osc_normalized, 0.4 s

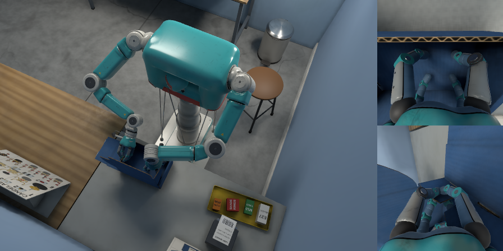R 518 -129 49, 85 9 -52, -44 67 -60, 0, tips 0 -6 122, 7 0 122, 0 8 122, -7 0 122. L 470 34 17, -1 0 -100, -74 67 0, 59, tips 0 36 123, 37 0 123, 0 -36 123, -36 0 123. Base. Camera 806 362 1435, -40 -18 -90, -45 89 2

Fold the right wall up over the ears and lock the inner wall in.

[0.000, 0.000, 0.000, 0.000, 0.000, 0.000, 1.00, 0.000, 0.000, 0.000, 0.000, 0.000, 0.000, 0.000, 0.000, 0.000, 0.000, 0.000, 0.000, -0.002, -0.003, -0.061, 0.000, -0.004, 0.000, 0.06, 0.000, 0.000, 0.000, 0.000, 0.000, 0.000, 0.000, 0.000, 0.000, 0.000, 0.000, 0.000, 0.000, 0.000, 0.000]
